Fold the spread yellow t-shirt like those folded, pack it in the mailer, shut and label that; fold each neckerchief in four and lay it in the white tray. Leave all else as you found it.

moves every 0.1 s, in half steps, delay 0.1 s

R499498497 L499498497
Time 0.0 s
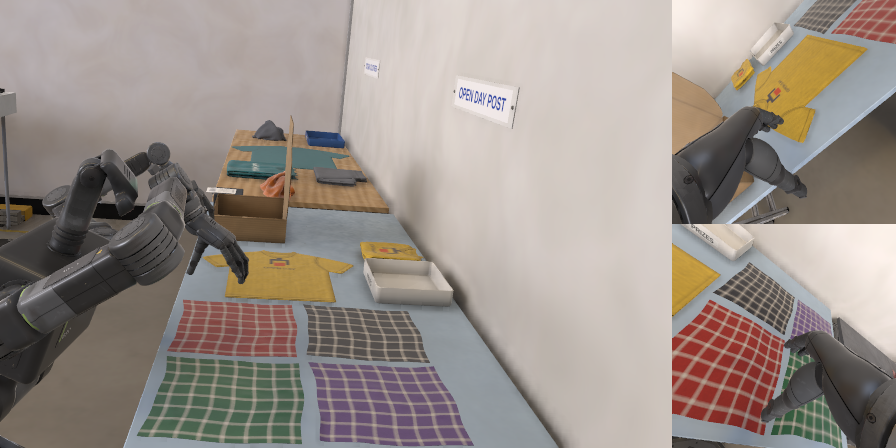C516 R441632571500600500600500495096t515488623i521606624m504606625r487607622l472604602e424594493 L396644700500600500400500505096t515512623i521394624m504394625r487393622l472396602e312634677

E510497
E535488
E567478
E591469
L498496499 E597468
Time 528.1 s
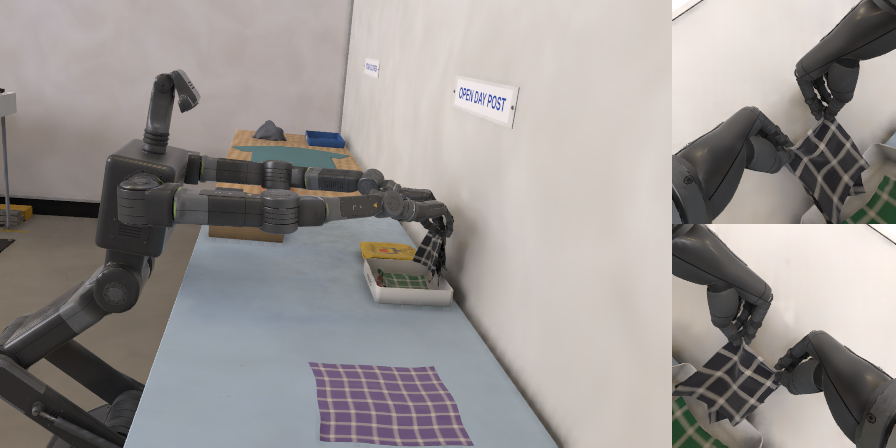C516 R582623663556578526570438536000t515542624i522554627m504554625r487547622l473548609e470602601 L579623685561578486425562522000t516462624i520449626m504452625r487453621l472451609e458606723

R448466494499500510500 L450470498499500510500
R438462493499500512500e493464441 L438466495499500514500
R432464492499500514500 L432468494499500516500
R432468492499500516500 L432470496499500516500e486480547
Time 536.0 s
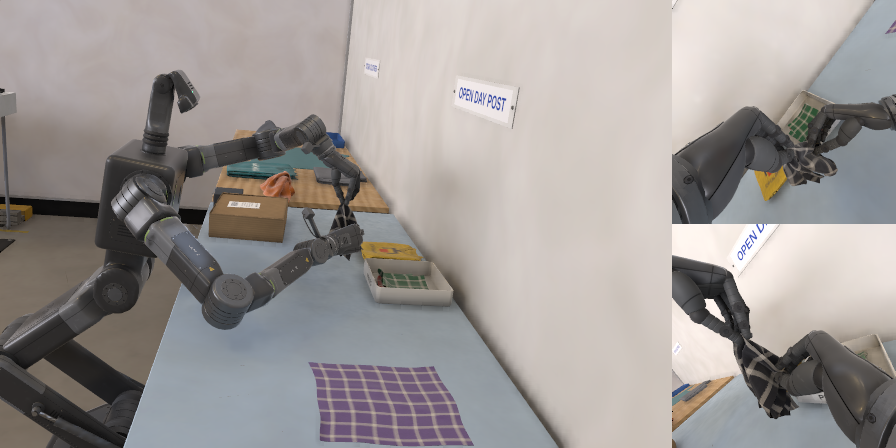C516 R516632673502521598594466505001t515541623i522555626m504558625r487555622l471556610e448645562 L513610679511599508403509523000t516461624i522449626m503452626r487453621l472451609e448587748

R496496500500500500500t500489500i500509499m500506500r501508499 Lt500488496i499510496m501503498
Rt500496500i500503499l501505500 Lt500491497i499508497m501502499
hold
hold
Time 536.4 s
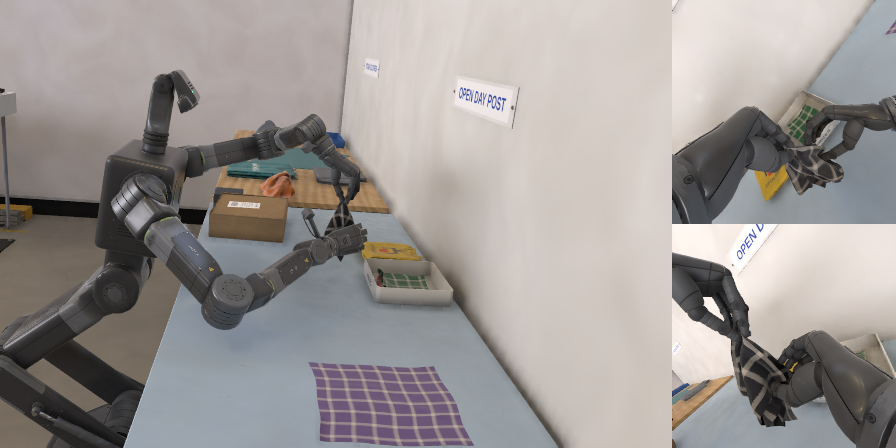C516 R516632673502521598594466505030t515524624i521569625m504569625r488569621l472571609e448645562 L513610679511599508403509523000t516462625i522449626m504452626r487453621l472451609e448587748

hold
hold
hold
R498496504
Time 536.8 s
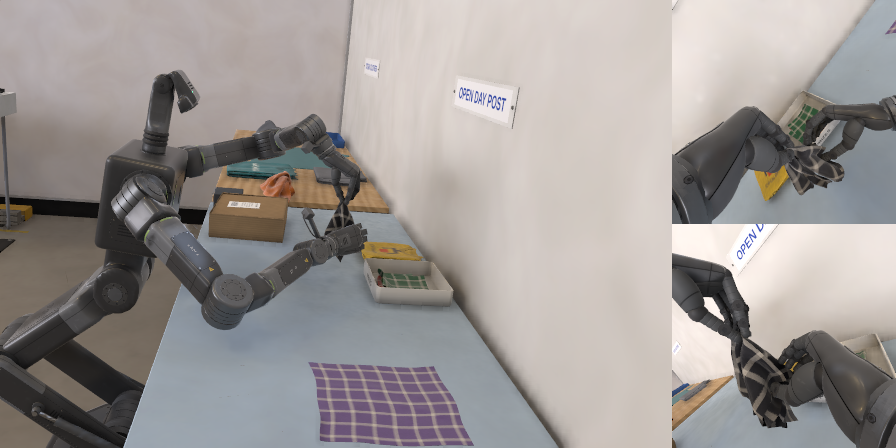C516 R516632673502521598594466505030t515524624i521570625m504569625r488570621l473572610e448645562 L513610679511599508403509523000t516462625i522449626m504452626r487453621l472451609e448587748

hold
hold
hold
hold
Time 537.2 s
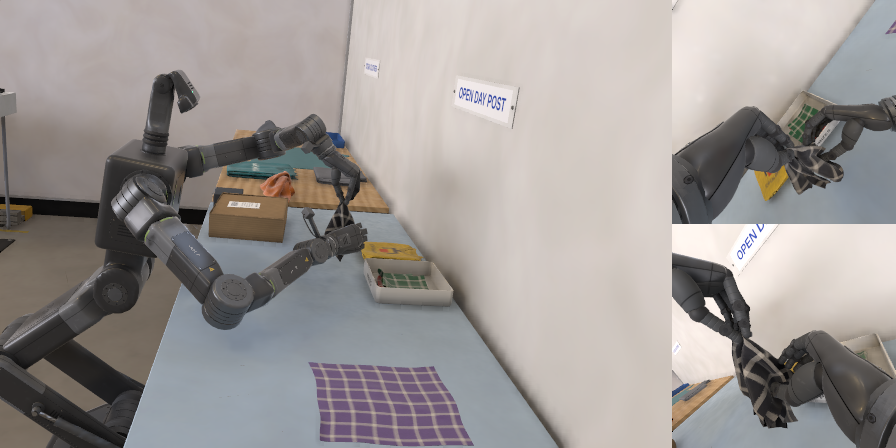C516 R516632674502521598594466505030t515524624i521570625m504569625r488570621l473572610e448645562 L513610679511599508403509523000t516462625i522449626m504452626r487453621l472451609e448587748

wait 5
R502506494
R505516488
R507522489
R506524495
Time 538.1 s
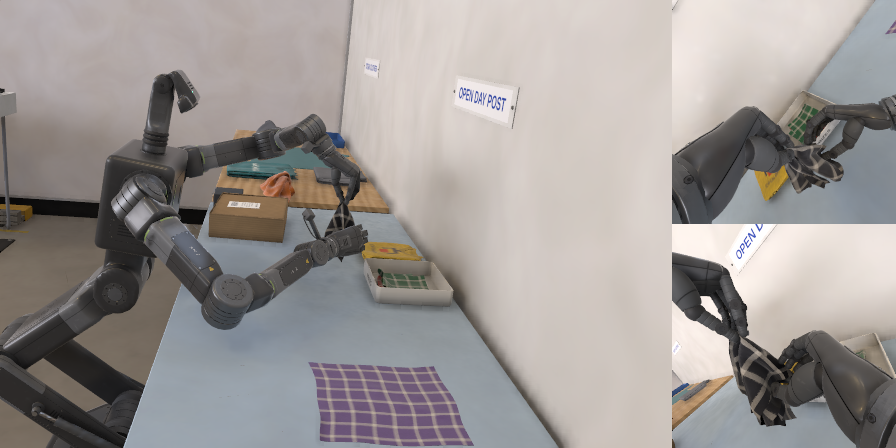C516 R517634673502521598594466505030t515524624i521570625m504569625r488570621l473572610e448645562 L513610679511599508403509523000t516462625i522449626m504452626r487453621l472451609e448587748

R504514498
hold
hold
hold
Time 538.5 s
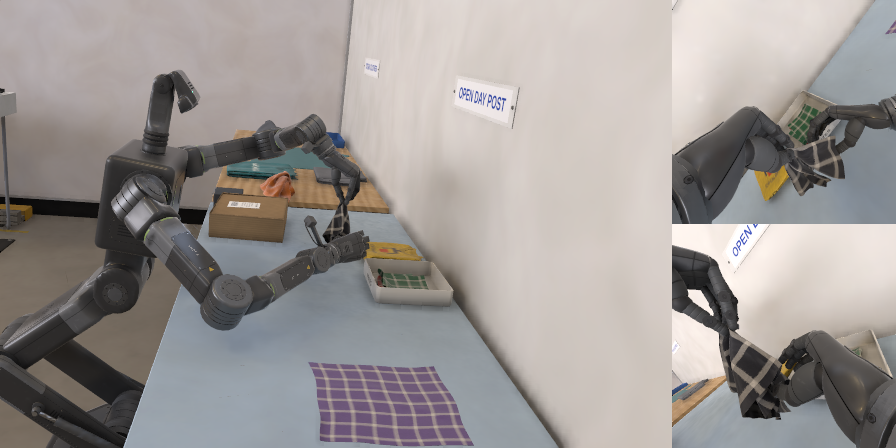C516 R518637672502521598594466505030t515524624i521570625m504569625r488570621l473572610e448645561 L513610679511599508403509523000t516462625i522449626m504452626r487453621l472451609e448587748

hold
hold
hold
hold
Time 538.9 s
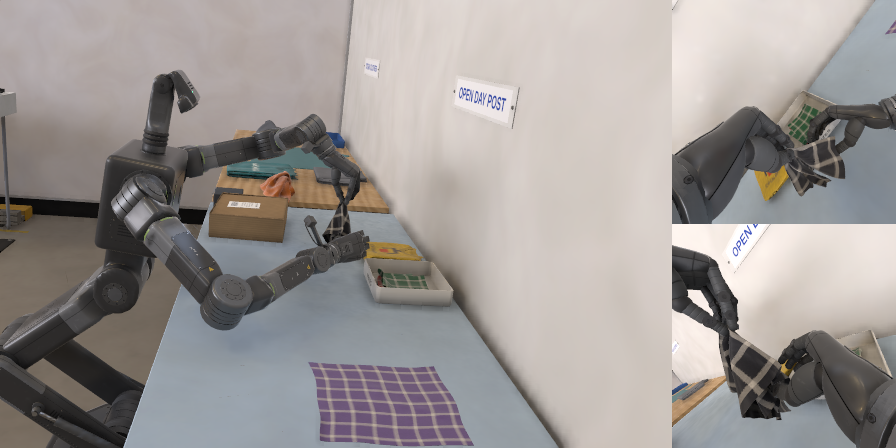C516 R518637672502521598594466505030t515524624i521570625m504569625r488570621l473572610e448645561 L513610679511599508403509523000t516462625i522449626m504452626r487453621l472451609e448587748

hold
hold
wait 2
R499500494502500500500
R497502488506500501500
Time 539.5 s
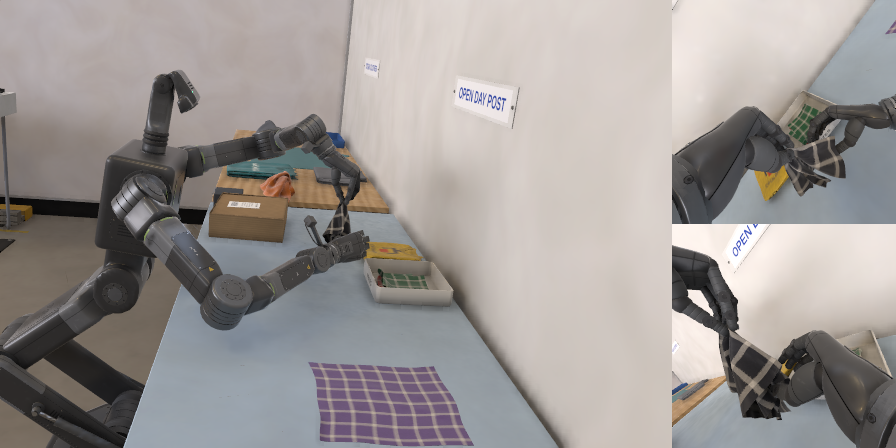C516 R518637672502521598594466505030t515524624i521570625m504569625r488570621l473572610e448645561 L513610679511599508403509523000t516462625i522449626m504452626r487453621l472451609e448587748

R498508478510500501500
R498508472512500501500
R499508468514500501500
R499508470514500501500
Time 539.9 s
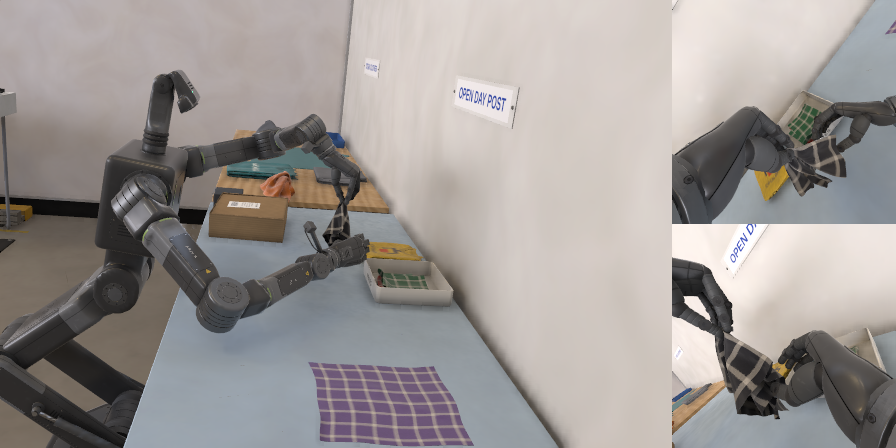C516 R518638668502516599594467503030t515524624i521570625m504569625r488570621l473572610e446647559 L513610679511599508403509523000t516462625i522449626m504452626r487453621l472451609e448587748

R498506478510500501500
R499504484506500501500
R499500492504500500500
hold
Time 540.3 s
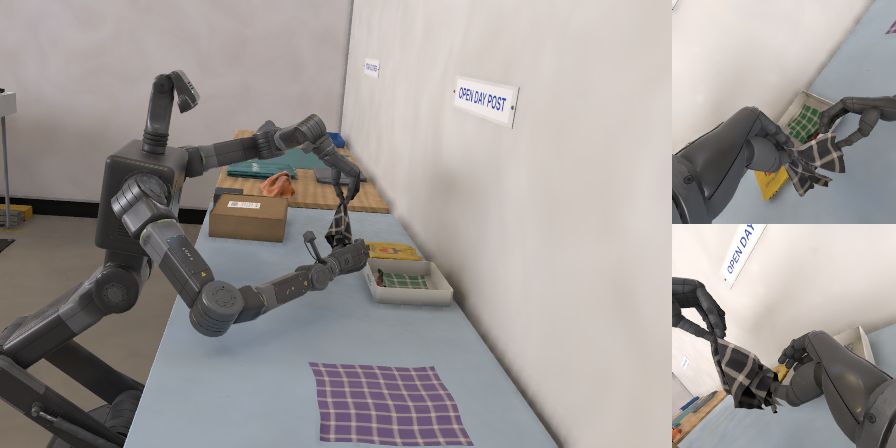C516 R518640663502508600594467501030t515524624i521570625m504569625r488570621l473572610e443648557 L513610679511599508403509523000t516462625i522449626m504452626r487453621l472451609e448587748

hold
hold
hold
hold
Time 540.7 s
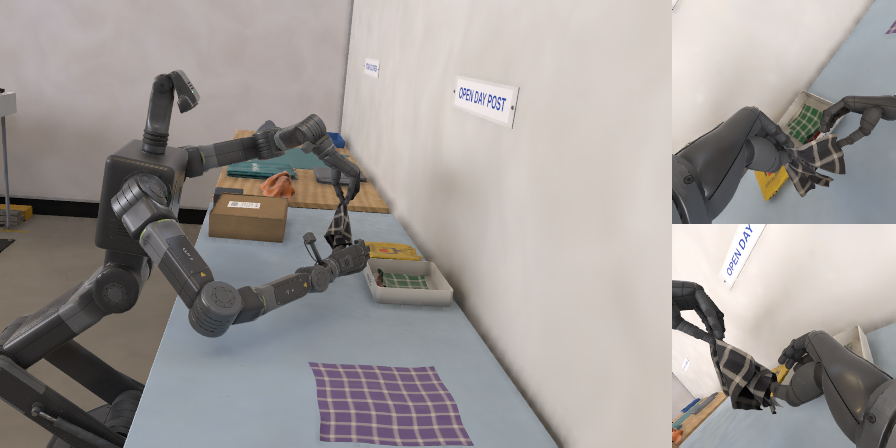C516 R518640662502507600595467501030t515524624i521570625m504569625r488570621l473572610e443648557 L513610679511599508403509523000t516462625i522449626m504452626r487453621l472451609e448587748

hold
hold
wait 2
R492498501502500500500t500498500i500502500m500502500r500503500l500502500
R488500501506500501500t500493500i500508500m500508500r500508500l500508500
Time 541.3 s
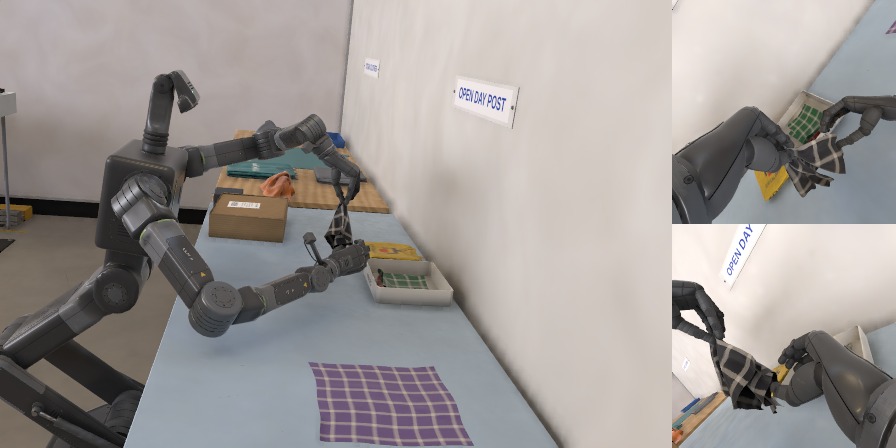C516 R518640662502507600595467501030t515524624i521570625m504569625r488570621l473572610e443648557 L513610679511599508403509523000t516462625i522449626m504452626r487453621l472451609e448587748

R480504502512500501500t500487500i500513500m500513500r500513500l501510500
R478502502514500499500m500511500r500511500l500511500
R478502502512500499500t500493500
R484500501508500501500
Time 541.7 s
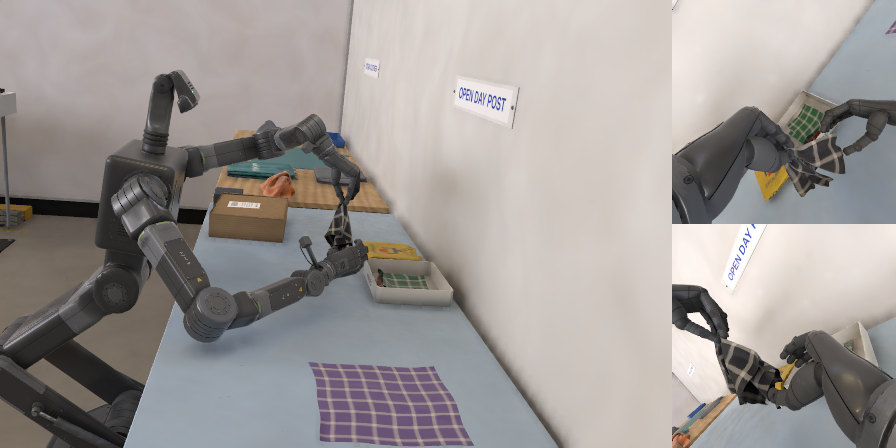C516 R515640662502501600595468498053t515513625i521581625m504581625r488582621l473583610e440653558 L513610679511599508403509523000t516462625i522449626m504452626r487453621l472451609e448587748

hold
R496498500502500500500
hold
hold
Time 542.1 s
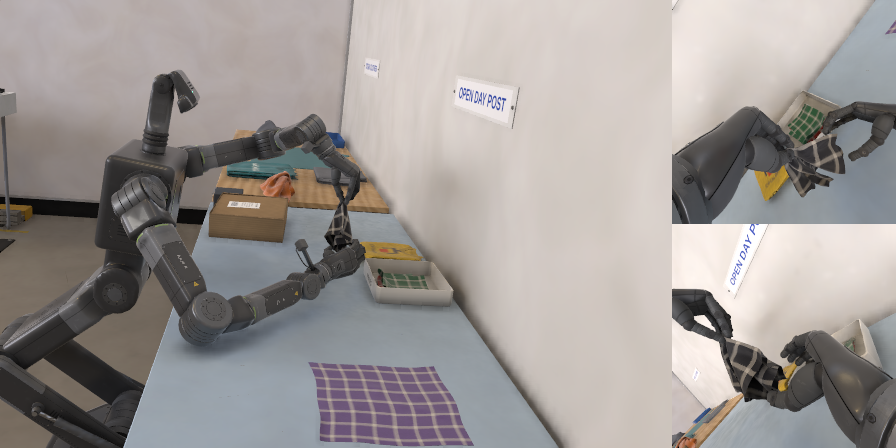C516 R513641662502497600595468497058t515510625i521583625m504583625r488584621l472586610e438655558 L513610679511599508403509523000t516462625i522449626m504452626r487453621l472451609e448587748

hold
R499498510
R502496522
R503496530
R503494532
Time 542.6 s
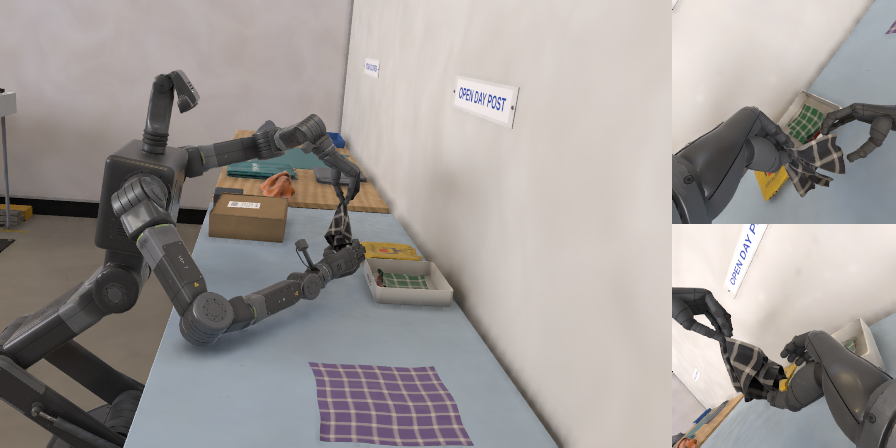C516 R514641664502497600595468497058t515510625i521583625m504583625r488584621l472586610e438656560 L513610679511599508403509523000t516462625i522449626m504452626r487453621l472451609e448587748

R501496530
R501500532 L500500500
R502500498500500500500 B500500500
hold
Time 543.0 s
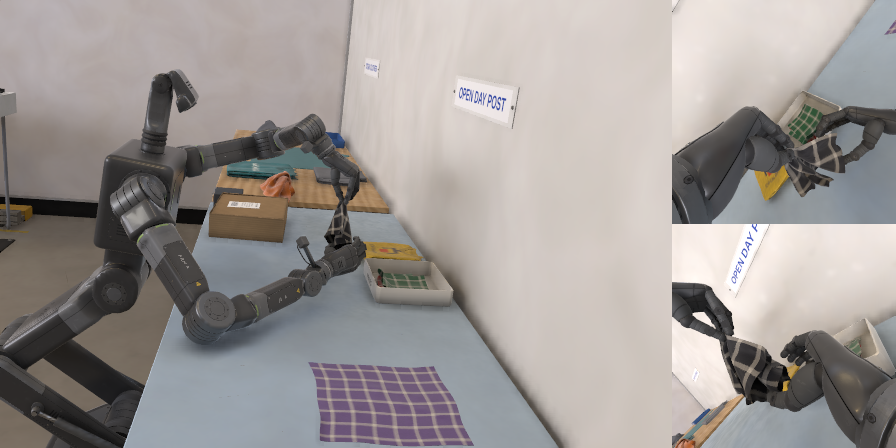C516 R514640667502497600595468497058t515510625i521583625m504583625r488584621l472586610e439657562 L512610679511599508403509523000t516462625i522449626m504452626r487453621l472451609e448587748

hold
L498494498
hold
R498498500
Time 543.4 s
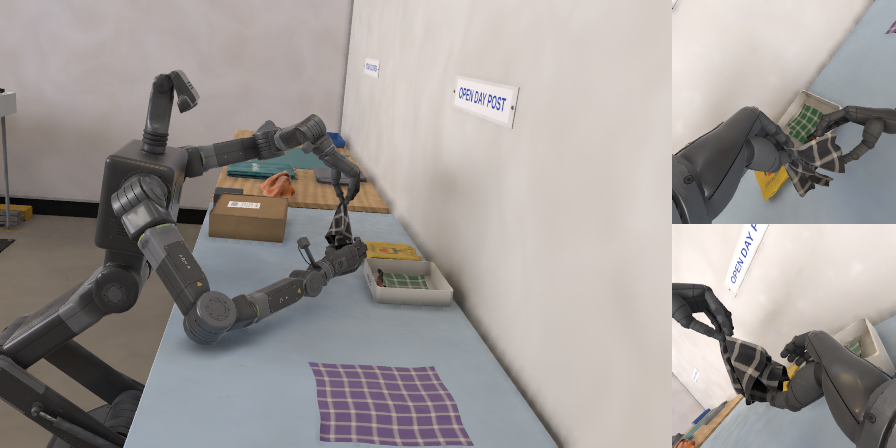C516 R515640667502497600595468497058t515510625i521583625m504583625r488584621l472586610e439656562 L513610679511599508403509523000t516462625i522449626m504452626r487453621l472451609e448587748

hold
hold
L498498500
Re504490494
Re509482491
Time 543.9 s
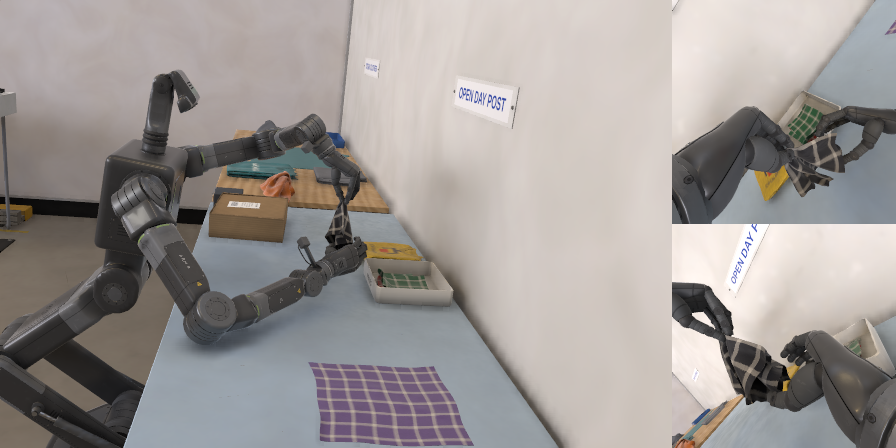C516 R515640667502497600595468497058t515510625i521583625m504583625r488584621l472586610e439656562 L513609679511599508403509523000t516462625i522449626m504452626r487453621l472451609e448587748

Re513476489
Re513476489
Re517470487
Re521464486
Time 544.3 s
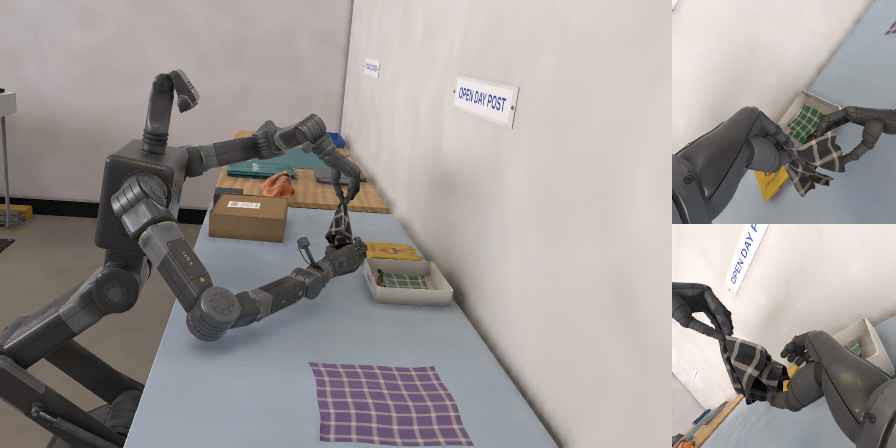C516 R515640666502497600595468497058t515510625i521583625m504583625r488584621l472586610e441653560 L513609679511599508403509523000t516462625i522449626m504452626r487453621l472451609e448586748

Re523458486
Re527452486
Re529444488
R496498502e531440491
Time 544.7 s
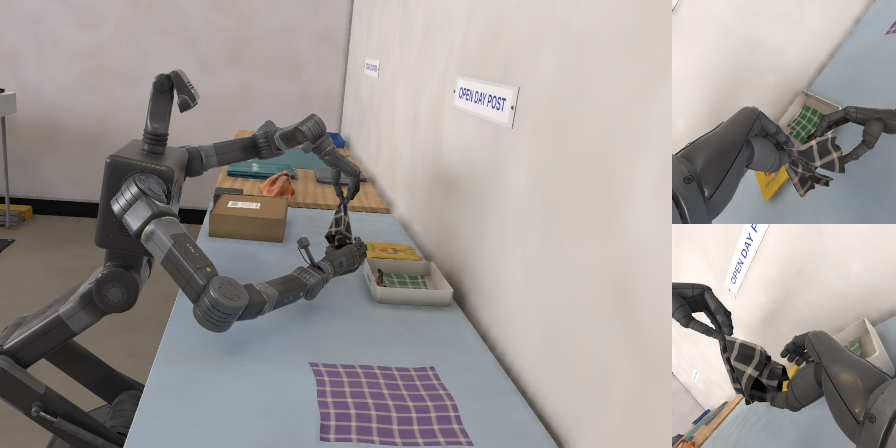C516 R515640666502497600595468497058t515510625i521583625m504583625r488584621l472586610e445645558 L513609679511599508403509523000t516462625i522449626m504452626r487453621l472451609e448586748

Re531438495
hold
R498498500e512478501
hold
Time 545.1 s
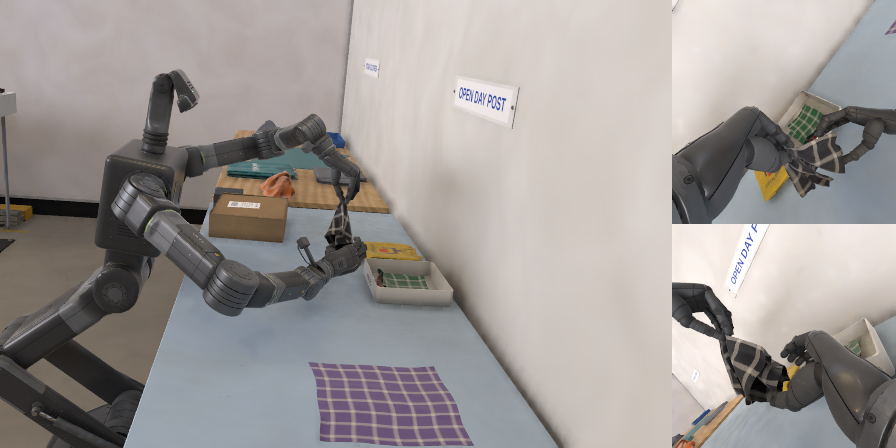C516 R515640667503497600595468497058t515510625i521583625m504583625r488584621l472586610e451634556 L513609679511599508403509523000t516462625i522449626m504452626r487453621l472451609e448586748

hold
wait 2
R497496508t500504500i500497500m500497500r500497500l500499500
R495496514t500510500i500491500m500492500r500492500l500493500
R495494518t500513500i500488500m500488500r500488500l500490499
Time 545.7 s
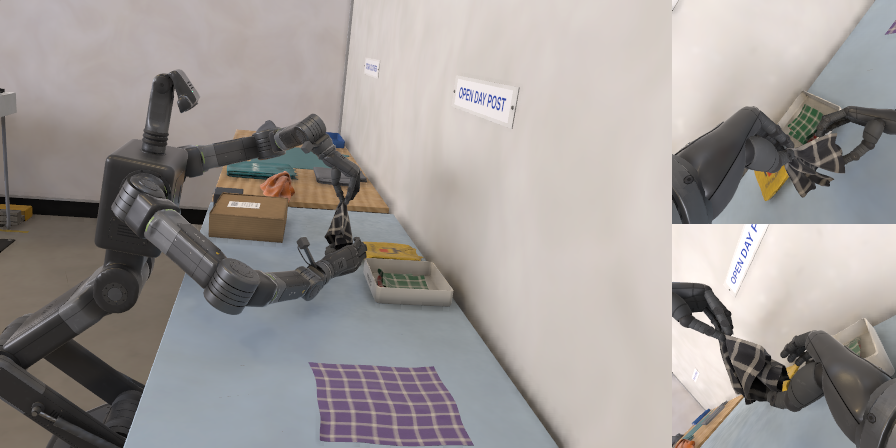C516 R514640667502497600595468497056t515511625i521582625m504583625r488583621l472586610e451633556 L513609679511599508403509523000t516462625i522449626m504452626r487453621l472451609e448586748

R493494515t500501500i500499500m500499500r500494500l500493499
Rt500506499i500497500m500499500r500494500l500493500
R496498504t501512497i500494499m500497499r500495500l500494500
Rt501518496i500490498m500494499
